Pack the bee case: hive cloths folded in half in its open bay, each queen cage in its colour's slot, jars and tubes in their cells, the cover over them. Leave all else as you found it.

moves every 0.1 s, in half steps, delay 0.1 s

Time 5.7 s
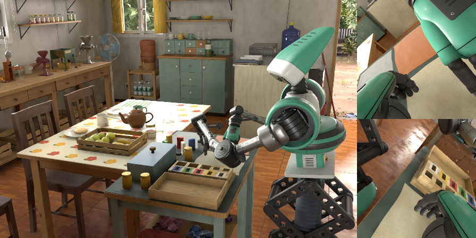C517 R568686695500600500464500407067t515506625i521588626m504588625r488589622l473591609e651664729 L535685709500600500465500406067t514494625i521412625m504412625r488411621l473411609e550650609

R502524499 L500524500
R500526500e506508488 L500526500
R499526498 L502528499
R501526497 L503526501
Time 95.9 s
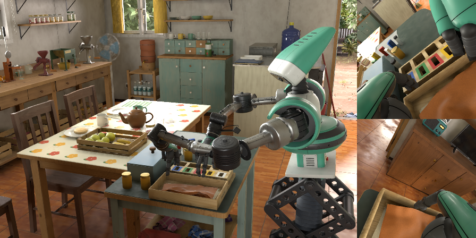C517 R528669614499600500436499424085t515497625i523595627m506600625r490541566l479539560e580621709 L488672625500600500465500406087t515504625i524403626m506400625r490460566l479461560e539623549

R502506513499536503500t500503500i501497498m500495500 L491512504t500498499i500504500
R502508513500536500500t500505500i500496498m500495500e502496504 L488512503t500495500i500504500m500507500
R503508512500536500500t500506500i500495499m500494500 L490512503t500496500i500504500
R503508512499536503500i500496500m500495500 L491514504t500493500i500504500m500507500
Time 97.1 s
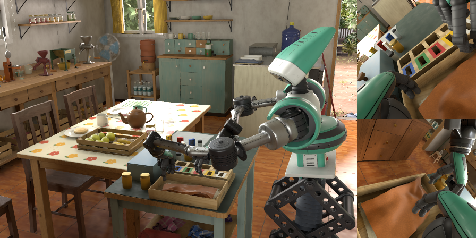C517 R529676621496600500401496490053t515513624i524580625m506581625r490541566l479539560e580625706 L483681626500600500465500406052t515486625i524419626m506420626r490460566l479461560e537627555

R502518508498532501500t500505500m500498500l500500499e496514482 L496516502t500497500i500505500
R502522508501532502500t501516498i499492499m500493499r500500497l500500498 L498516501t500494499m500504499l500500499
R502524508501530502500t500501500i500499500m500499500r499500500l500500499 L498516501t501483497i499509499m500509498r500500498l501500497
R502526508501530502500i500501500 L498516501t500498500i500502500m500501500r500499500l501500500
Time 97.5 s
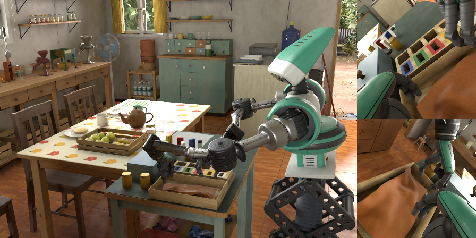C517 R530680623496600501401496513036t516523624i523574625m506575625r490540565l479539559e579628702 L483684627500600500465500406038t516479624i523425625m506426625r490460565l479461559e537628556

R502526508501528502500l500500501 L500516500t499504501i500499500m500497501r500500501l500500501
R501522506501526502500r500500501e504526480 L500514500
R502514504500516500500i500501500e505522487 L500508500
Lt500501500
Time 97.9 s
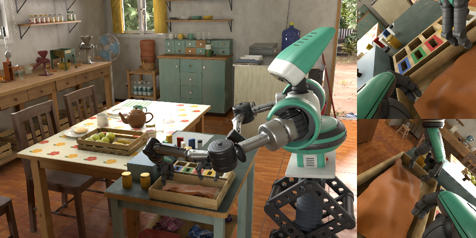C517 R530685624495600502405495530046t515516624i524577625m506578625r490540566l478539560e580633699 L483687627500600500465500406043t515482625i523424625m506424626r490460566l478461560e537629557

hold
R500498500
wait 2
L502512499
L501524497
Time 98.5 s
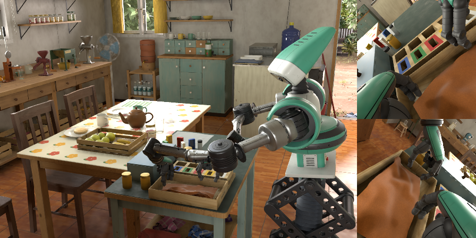C517 R530685624495600502405495530046t515516624i524578625m506578625r490540566l478539560e580633699 L483688627500600500465500406043t515482625i523424625m506424626r490460566l478461560e537630557

L501528497e501504502
L501522497
L501514497
L501512497
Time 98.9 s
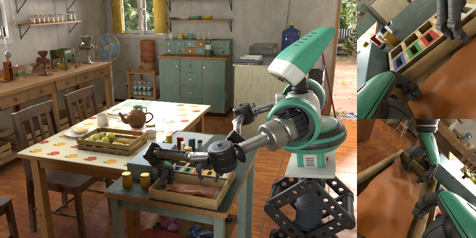C517 R530685624495600502405495530046t515516624i524578625m506578625r490540566l478539560e580633699 L483693626500600500465500406043t515482625i523424625m506424626r490460566l478461560e537631557

hold
hold
Lt500497500i500503500m500503500
Lt500494500i500505500m500505500
Li500505500m500505500
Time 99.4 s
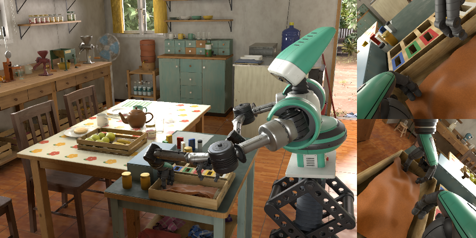C517 R530685624495600502405495530046t515516624i524578625m506578625r490540566l478539560e580633699 L483693626500600500465500406042t515482625i523425626m506425625r490460566l478461560e538631557

Lt500495500i500505500m500505500
Lt500495500i500506500m500505500
Lt500495500m500505500
Lt500494500i500506500m500505500
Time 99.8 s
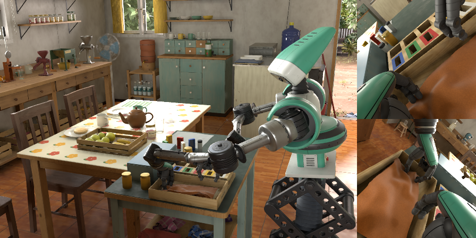C517 R530685624495600502405495530046t515516624i524578625m506578625r490540566l478539560e580633699 L483693626500600500465500406030t515477625i524431626m506431625r490460566l478461560e538631557

Lt501494500i500506500m500505500
Lt501494500i500506500m500505500
Lt500494500i500507500m500505500
Lt500493500i500507500m500505500
